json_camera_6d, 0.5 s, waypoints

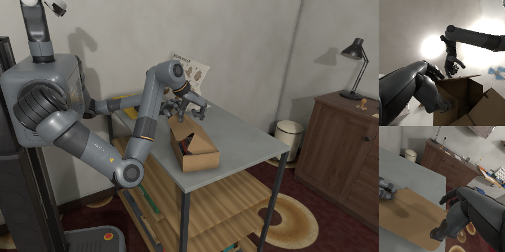R 11 -28 967, -12 84 53, 96 -4 27, 46, tips 16 4 124, 27 89 125, 6 44 75, -13 40 67. L -46 -43 1126, 62 60 -50, -18 73 66, 56, tips 16 -11 123, 27 -85 125, 6 -81 125, -13 -41 65. Base. Camera 1447, 5 -89 -46
{"right": {"position": [0.011, -0.028, 0.967], "rotation": [-0.247, -0.545, 0.801, 0.962, -0.037, 0.271], "gripper": 0.046, "thumb": [0.016, 0.004, 0.124], "index": [0.027, 0.089, 0.125], "middle": [0.006, 0.044, 0.075], "ring": [-0.013, 0.040, 0.067]}, "left": {"position": [-0.046, -0.043, 1.126], "rotation": [-0.765, 0.321, -0.559, -0.177, 0.729, 0.661], "gripper": 0.056, "thumb": [0.016, -0.011, 0.123], "index": [0.027, -0.085, 0.125], "middle": [0.006, -0.081, 0.125], "ring": [-0.013, -0.041, 0.065]}, "base": [0.000, 0.000, 0.000]}

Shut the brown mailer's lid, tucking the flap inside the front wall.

{"right": {"position": [0.004, -0.011, 0.999], "rotation": [-0.228, -0.615, 0.755, 0.953, 0.019, 0.303], "gripper": 0.045, "thumb": [0.017, 0.004, 0.124], "index": [0.027, 0.087, 0.125], "middle": [0.006, 0.044, 0.074], "ring": [-0.013, 0.041, 0.067]}, "left": {"position": [-0.045, -0.042, 1.126], "rotation": [-0.765, 0.321, -0.559, -0.178, 0.729, 0.661], "gripper": 0.054, "thumb": [0.017, -0.013, 0.123], "index": [0.027, -0.082, 0.125], "middle": [0.006, -0.081, 0.124], "ring": [-0.013, -0.041, 0.063]}, "base": [0.000, 0.000, 0.000]}
